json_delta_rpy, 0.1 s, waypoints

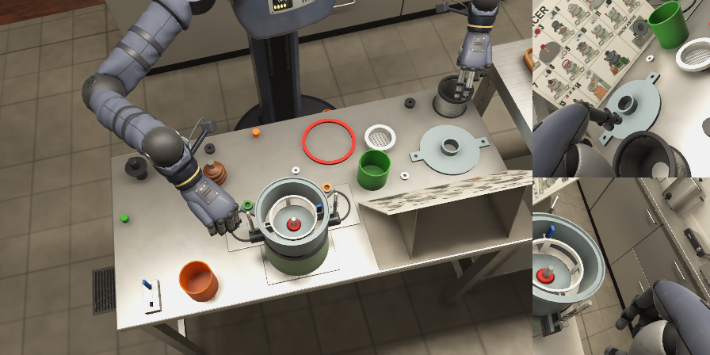R 604 -328 277, 9 -7 -99, 83 56 3, 11, tips 15 29 125, 15 65 125, 6 44 74, -10 40 66, -21 39 59. L 354 398 119, 0 0 -100, -88 47 0, 96, tips 15 12 123, 24 -105 124, 6 -106 126, -10 -40 66, -22 -39 59. Base. Camera 1023 -286 1178, -47 7 -88, 32 94 -9

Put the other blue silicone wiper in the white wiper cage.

{"right": {"position": {"x": -2.8, "y": -40.9, "z": -21.0}, "rotation": {"roll": -6.5, "pitch": -3.8, "yaw": 11.0}, "thumb": {"thumb_x": -0.7, "thumb_y": -0.4, "thumb_z": 0.0}, "index": {"index_x": -0.2, "index_y": 0.3, "index_z": 0.0}, "middle": {"middle_x": 0.0, "middle_y": -0.1, "middle_z": 0.0}, "ring": {"ring_x": -0.1, "ring_y": 0.1, "ring_z": -0.5}, "little": {"little_x": 0.3, "little_y": 0.4, "little_z": 0.0}}, "left": {"position": {"x": -0.2, "y": -0.4, "z": 0.4}, "thumb": {"thumb_x": -0.1, "thumb_y": 0.2, "thumb_z": 0.4}, "index": {"index_x": 0.2, "index_y": 0.5, "index_z": -0.3}, "middle": {"middle_x": -0.1, "middle_y": -0.2, "middle_z": 0.0}, "ring": {"ring_x": 0.0, "ring_y": 0.0, "ring_z": -0.2}, "little": {"little_x": 0.3, "little_y": 0.2, "little_z": 0.7}}}
